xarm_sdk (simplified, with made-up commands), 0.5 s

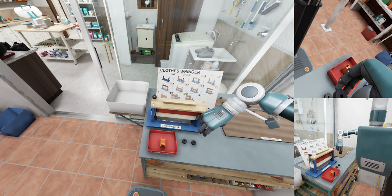R 388 -236 172, 1 1 -100, -47 88 0, 18, tips 14 29 124, 24 61 126, 6 62 125, -10 41 57, -22 41 52. Base. Camera 133 6 623, 69 10 -72, 14 -99 0
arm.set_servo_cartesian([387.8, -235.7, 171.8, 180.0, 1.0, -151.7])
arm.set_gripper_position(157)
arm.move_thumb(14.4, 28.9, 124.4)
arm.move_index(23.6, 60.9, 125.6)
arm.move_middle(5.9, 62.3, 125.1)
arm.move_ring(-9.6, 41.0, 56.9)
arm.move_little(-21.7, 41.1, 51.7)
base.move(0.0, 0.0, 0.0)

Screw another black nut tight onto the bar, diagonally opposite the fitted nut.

arm.set_servo_cartesian([463.0, -247.0, 240.9, 180.2, 0.5, -94.3])
arm.set_gripper_position(29)
arm.move_thumb(16.3, 42.9, 121.2)
arm.move_index(22.3, 53.4, 123.1)
arm.move_middle(5.7, 56.3, 122.6)
arm.move_ring(-10.6, 43.2, 55.5)
arm.move_little(-21.3, 41.0, 51.6)
base.move(-0.1, 0.0, 0.0)
